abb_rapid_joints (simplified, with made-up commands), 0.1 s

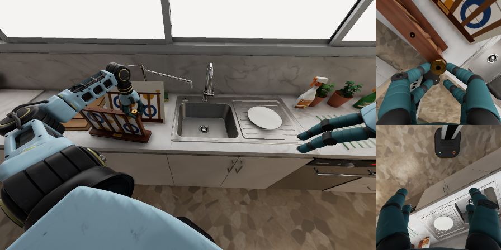R joints -37 136 67 111 -50 94 150, 380 -157 1403, 0 0 -100, 0 100 0, 112, tips 19 -66 131, 19 66 131, -19 66 131, -19 -66 131. L joints -12 78 16 93 79 -94 161, 395 535 1166, 1 0 -100, 95 -33 1, 25, tips 19 20 131, 19 -21 131, -19 -18 131, -19 18 131. Torso joints 933. Base. Head 32 49. Camera 120 43 1630, 56 34 -75, 52 -85 0
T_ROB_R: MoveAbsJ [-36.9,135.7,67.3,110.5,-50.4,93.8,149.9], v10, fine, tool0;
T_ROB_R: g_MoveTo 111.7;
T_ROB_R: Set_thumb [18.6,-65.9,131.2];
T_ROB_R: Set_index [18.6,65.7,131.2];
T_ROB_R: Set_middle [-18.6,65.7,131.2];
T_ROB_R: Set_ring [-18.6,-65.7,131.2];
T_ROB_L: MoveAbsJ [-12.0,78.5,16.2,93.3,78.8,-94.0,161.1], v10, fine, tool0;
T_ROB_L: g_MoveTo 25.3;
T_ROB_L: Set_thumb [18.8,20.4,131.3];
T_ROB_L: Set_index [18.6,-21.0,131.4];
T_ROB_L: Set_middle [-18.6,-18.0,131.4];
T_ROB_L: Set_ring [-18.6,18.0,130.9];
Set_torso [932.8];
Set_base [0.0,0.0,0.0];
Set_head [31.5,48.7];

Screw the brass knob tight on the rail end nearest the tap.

T_ROB_R: MoveAbsJ [-36.9,135.7,67.3,110.5,-50.4,93.7,149.9], v10, fine, tool0;
T_ROB_L: MoveAbsJ [-13.7,78.0,18.2,93.6,78.1,-94.7,147.2], v80, fine, tool0;
T_ROB_L: g_MoveTo 8.2;
T_ROB_L: Set_thumb [18.9,10.4,127.3];
T_ROB_L: Set_index [18.6,-4.0,124.4];
T_ROB_L: Set_middle [-18.6,-2.0,124.4];
T_ROB_L: Set_ring [-18.6,4.0,124.9];
